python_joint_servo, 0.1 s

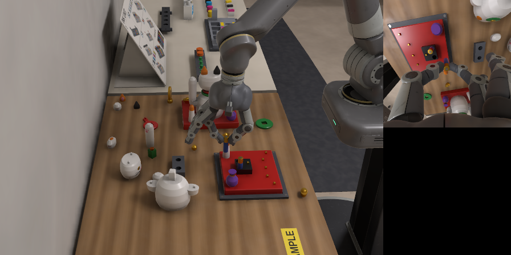R joints -14 15 14 110 -24 62 28, 508 215 124, 6 -1 -100, 98 -21 6, 8, tips 0 -18 175, 30 97 175, 0 13 177, -30 98 175. Torso joints 644. Base. Camera 647 1365 904, -3 -84 -54, -100 4 0
arm.servo_j([-0.252, 0.270, 0.245, 1.916, -0.415, 1.079, 0.482])
arm.gripper.move(0.008)
arm.move_thumb(0.000, -0.018, 0.175)
arm.move_index(0.030, 0.097, 0.175)
arm.move_middle(0.000, 0.013, 0.177)
arm.move_ring(-0.030, 0.098, 0.175)
torso.move(0.644)
base.move(0.000, 0.000, 0.000)

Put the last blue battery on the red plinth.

arm.servo_j([-0.246, 0.223, 0.277, 2.007, -0.389, 1.034, 0.387])
arm.gripper.move(0.000)
arm.move_thumb(0.000, -0.006, 0.170)
arm.move_index(0.030, 0.095, 0.176)
arm.move_middle(0.000, -0.006, 0.169)
arm.move_ring(-0.030, 0.095, 0.176)
